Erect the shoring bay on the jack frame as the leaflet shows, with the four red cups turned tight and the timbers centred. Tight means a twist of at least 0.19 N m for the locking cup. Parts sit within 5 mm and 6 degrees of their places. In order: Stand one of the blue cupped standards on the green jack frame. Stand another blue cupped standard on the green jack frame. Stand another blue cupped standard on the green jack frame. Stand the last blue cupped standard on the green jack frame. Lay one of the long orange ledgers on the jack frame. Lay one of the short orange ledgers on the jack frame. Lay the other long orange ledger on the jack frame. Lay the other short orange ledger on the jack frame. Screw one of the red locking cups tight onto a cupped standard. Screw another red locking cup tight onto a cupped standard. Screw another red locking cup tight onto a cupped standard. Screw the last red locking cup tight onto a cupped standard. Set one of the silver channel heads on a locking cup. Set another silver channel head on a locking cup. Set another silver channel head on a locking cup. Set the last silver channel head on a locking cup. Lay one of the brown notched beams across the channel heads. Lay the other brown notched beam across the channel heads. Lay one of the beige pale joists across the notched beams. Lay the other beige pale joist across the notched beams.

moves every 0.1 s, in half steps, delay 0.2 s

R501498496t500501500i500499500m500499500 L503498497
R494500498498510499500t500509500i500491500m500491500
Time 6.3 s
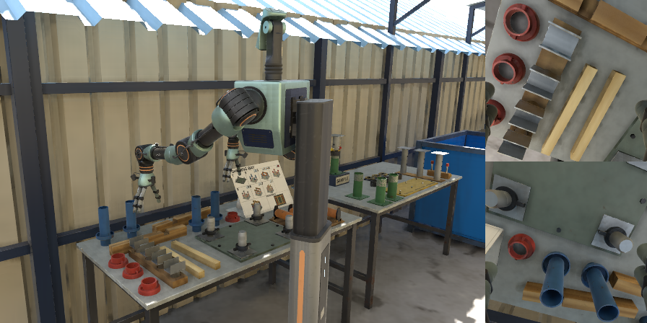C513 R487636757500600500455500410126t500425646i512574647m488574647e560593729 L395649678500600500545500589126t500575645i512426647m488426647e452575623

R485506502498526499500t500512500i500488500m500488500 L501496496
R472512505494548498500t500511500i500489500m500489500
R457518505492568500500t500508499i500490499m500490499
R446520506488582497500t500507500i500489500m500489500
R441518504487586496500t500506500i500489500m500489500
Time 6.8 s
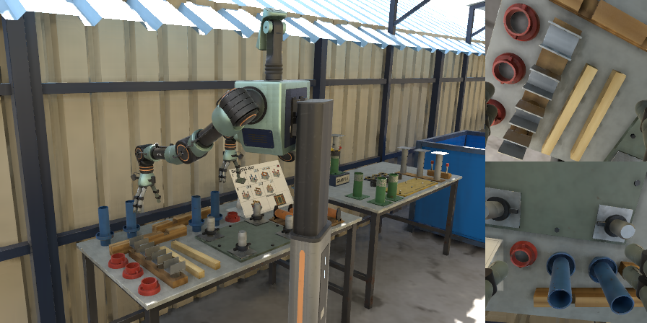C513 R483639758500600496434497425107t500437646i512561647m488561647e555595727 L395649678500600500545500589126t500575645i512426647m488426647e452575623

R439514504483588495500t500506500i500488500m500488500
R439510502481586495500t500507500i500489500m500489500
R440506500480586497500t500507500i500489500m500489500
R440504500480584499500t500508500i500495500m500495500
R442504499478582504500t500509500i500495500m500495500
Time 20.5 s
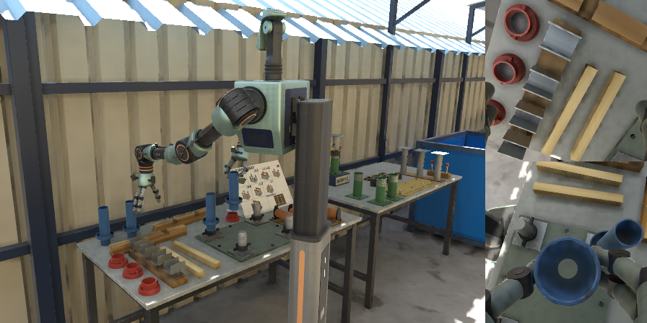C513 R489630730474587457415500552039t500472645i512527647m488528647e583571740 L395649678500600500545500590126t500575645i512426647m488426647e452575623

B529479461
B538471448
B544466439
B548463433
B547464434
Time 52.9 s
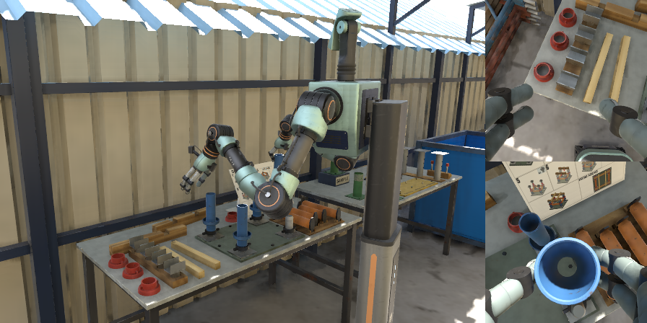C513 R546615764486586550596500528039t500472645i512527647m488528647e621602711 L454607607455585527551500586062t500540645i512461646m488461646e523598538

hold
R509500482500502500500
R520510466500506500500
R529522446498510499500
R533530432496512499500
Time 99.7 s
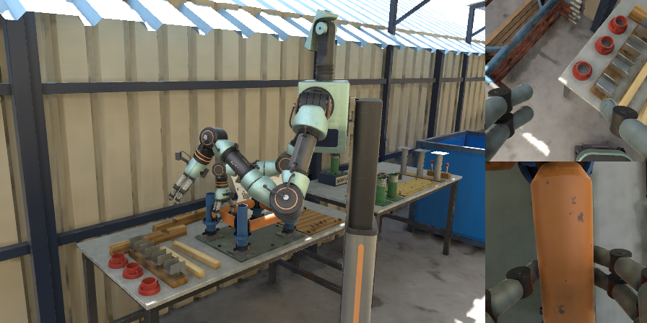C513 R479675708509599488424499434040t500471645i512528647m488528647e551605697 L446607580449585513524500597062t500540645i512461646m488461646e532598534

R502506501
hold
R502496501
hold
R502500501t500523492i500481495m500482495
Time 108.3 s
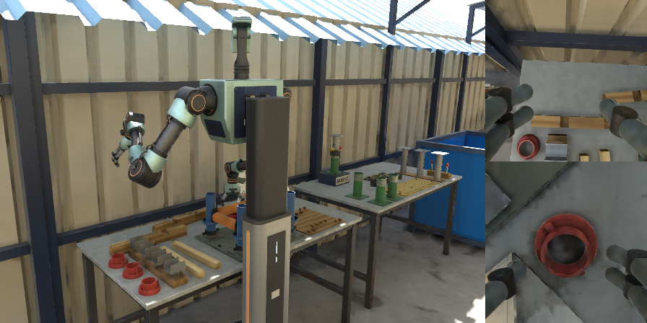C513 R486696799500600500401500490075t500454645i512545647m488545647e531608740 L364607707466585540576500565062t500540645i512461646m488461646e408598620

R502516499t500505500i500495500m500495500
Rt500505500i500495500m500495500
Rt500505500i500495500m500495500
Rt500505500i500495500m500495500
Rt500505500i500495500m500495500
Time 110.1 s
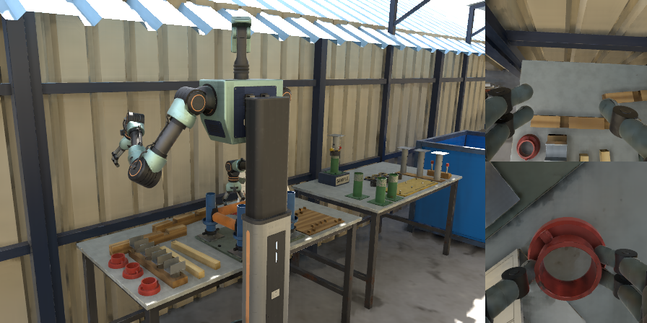C513 R487689799500600501401500483049t500467645i512533647m488534647e534609739 L364607707466585540576500565062t500540645i512461646m488461646e408598620

R540372499501460502500
R544376500499458502500
R549376497500456500500
R555384488500454500500
R560398479500456500500
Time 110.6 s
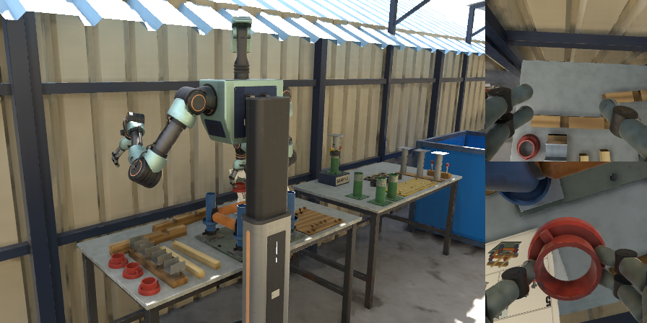C513 R498656798497600501414499450049t500467645i512533647m488534647e551609739 L364607707466585540576500565062t500540645i512461646m488461646e408598620

R568424463498458499500
R572450451497458497500
R564476449497464495500
R550498456497474495500
R531516471499484498500
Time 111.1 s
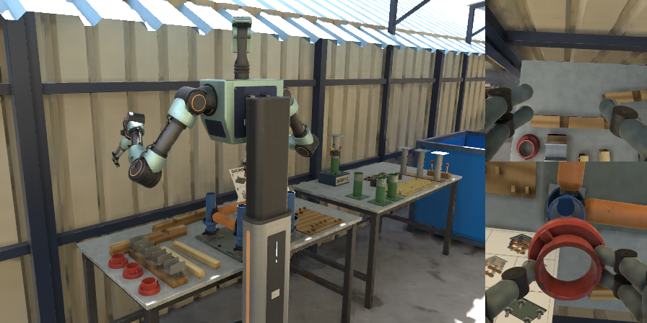C513 R515636790499600501440500420049t500467645i512533647m488534647e580594749 L364607707466585540576500565062t500540645i512461646m488461646e408598620

R514524485498492499500
R504516495
hold
hold
R503496497
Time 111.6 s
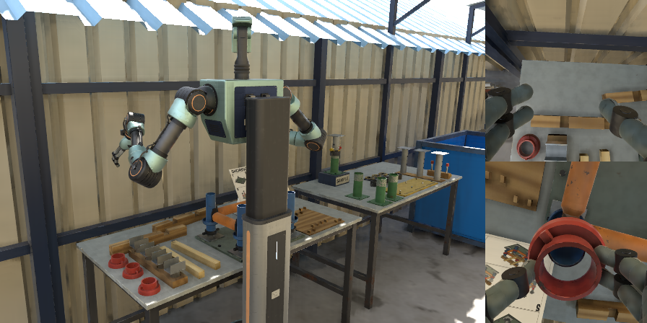C513 R520640784500600499449499414049t500467645i512533647m488534647e590586748 L364607707466585540576500565062t500540645i512461646m488461646e408598620

hold
R501498498
R501510498502500501500
R503522497
R503532497
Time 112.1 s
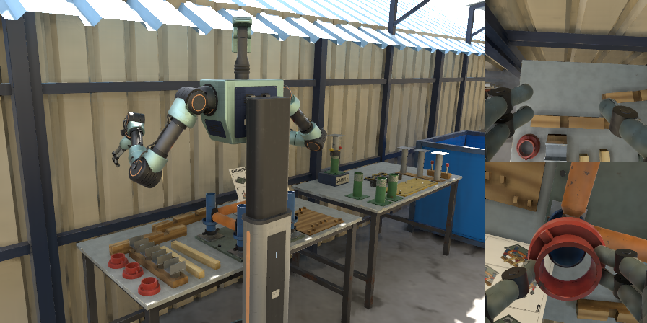C513 R520640784500600499449499414049t500467645i512533647m488534647e590586748 L364607707466585540576500565062t500540645i512461646m488461646e408598620

R501534498
R501536498
R501536498
R501542496
R501544496
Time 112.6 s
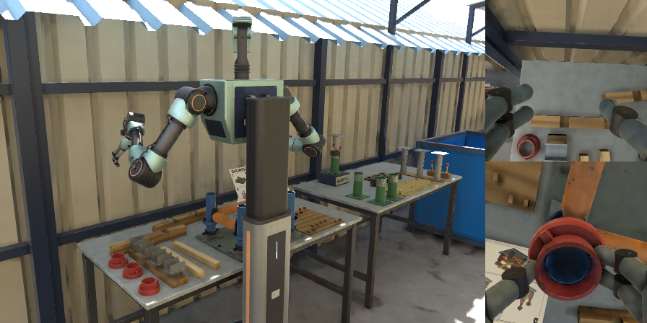C513 R520650784500600500449500414049t500467645i512533647m488534647e587592741 L364607707466585540576500565062t500540645i512461646m488461646e408598620

R501546498
R501546498
R501534498
R501524498
R503516497
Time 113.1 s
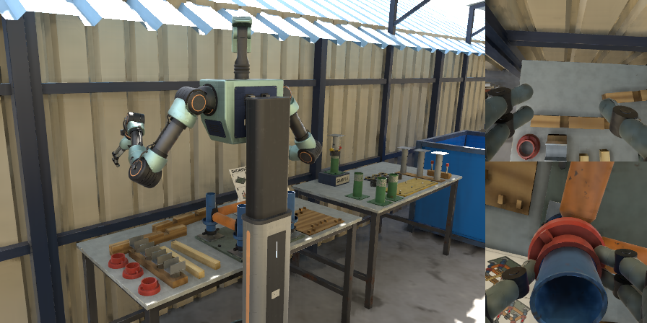C513 R520663784500600500449500414049t500467645i512533647m488534646e581599733 L364607707466585540576500565062t500540645i512461646m488461646e408598620

R503516497500500500500
hold
hold
R504516499498516499500
R504516499498536499500
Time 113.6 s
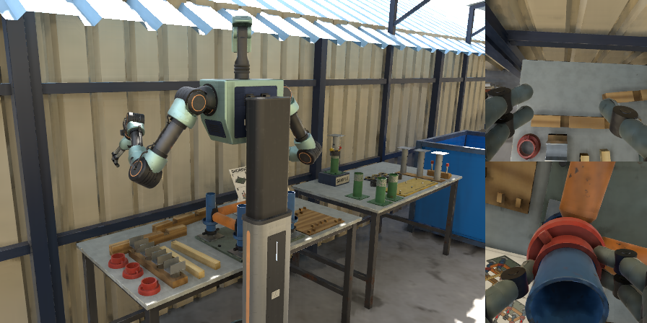C513 R520664784500600501449501414049t500466645i512532646m488533646e580600733 L364607707466585540576500565062t500540645i512461646m488461646e408598621

R504516499500566500500
R504516499500590500500
R502516499498602499500
R504516499498606501500
R504516499500606500500
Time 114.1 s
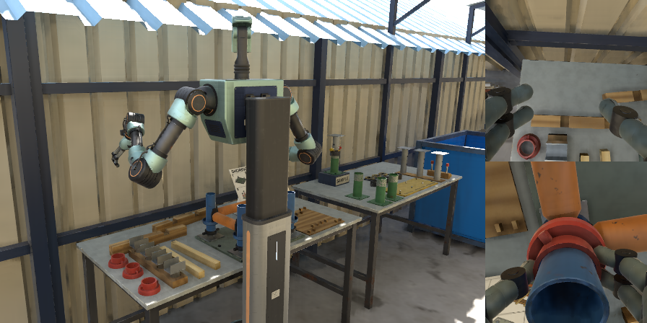C513 R520664784500600501413500451049t500467645i512532646m488533646e580600732 L364607707466585540576500565062t500540645i512461646m488461646e408598621

R504518499500606500500
R504518501498606499500
R504518501498606499500
R504518501498604499500
R506518502500604500500
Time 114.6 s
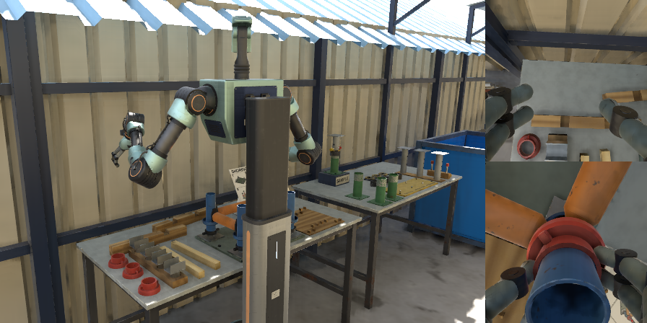C513 R520664784500600501411500545049t500466645i512532646m488533646e580600732 L364607706466585540576500565062t500540645i512461646m488461646e408598621

R506518502500608500500
R506518502500606500500
R506518500498606499500
R506518500498604499500
R506518500500590500500
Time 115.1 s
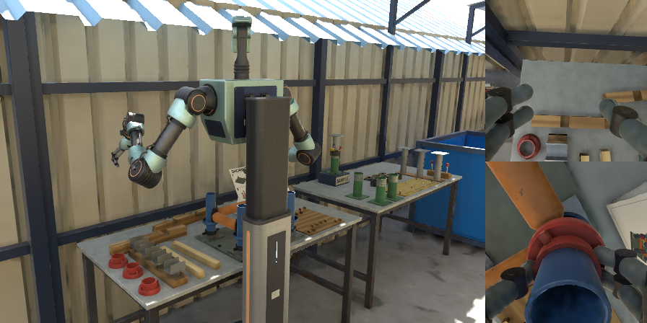C513 R520664784500600501486499599049t500467645i512532646m488533646e579600732 L364607707466585540576500565062t500540645i512461646m488461646e408598621

R508518500500574500500
R508518500498554499500
R508518500498540499500
R508518500498524499500
hold
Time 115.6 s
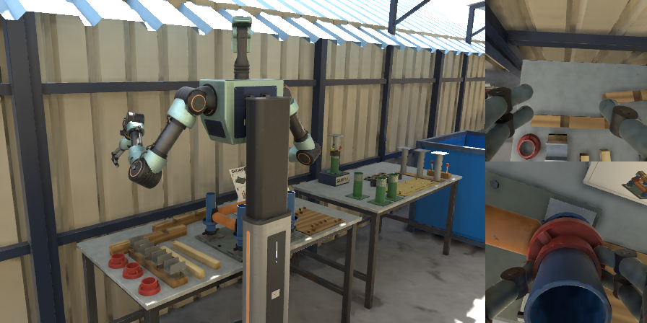C513 R520665784500600500550500587049t500467645i512532646m488533646e579600732 L364607707466585540576500565062t500540645i512461646m488461646e408598621

hold
Rt500524493i500482496m500481496 L503518490497504497500t500504500i500496500m500496500
Rt500508498i500494499m500494499 L501542475491510493500t500507500i500493500m500493500
Rt500499500i500501500m500501500 L500572456488516490500t500506500
R507516498t500498500i500502500m500503500 L501590444484520489500
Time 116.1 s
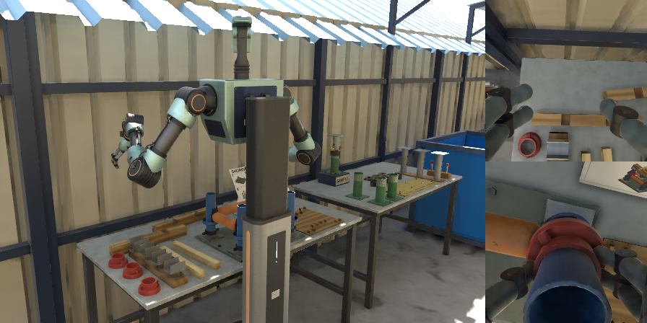C513 R520665784500600500554500584049t500466645i512532646m488533646e579600732 L364610705468586539577500564065t500542645i512460646m488460646e407597619

Rt500498500i500504501m500504501 L502604434480522488500
R507510498t500497500i500506501m500506501 L502606434480522488500
R507490498t500491501i500514502m500513502 L500608432478524488500
R507464498t500489501i500516502m500515502 L500606434478524488500
R504426501t500493501i500511501m500509501 L502608434478522490500
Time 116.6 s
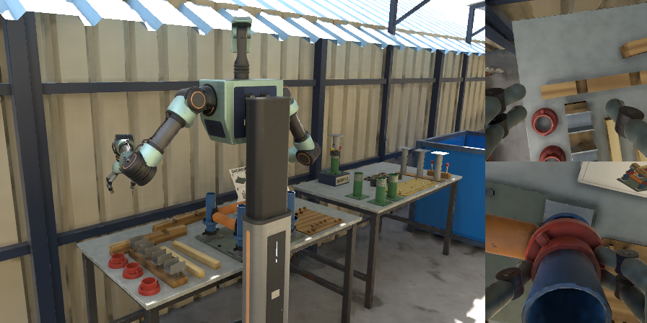C513 R520665784500600501556499583056t500462645i512534645m488535645e579601732 L364636688484594529588500548074t500546645i512455646m488455646e407589602

R501400504501502502500t500498500i500503500m500502500 L500608432479522492500
R491398526506510510500i500498500m500498500 L500608434479522494500
R479412552512520518500 L501608438478522496500
R470428577518526524500 L501610444480520497500
R466442586520528524500 L501606452482516497500
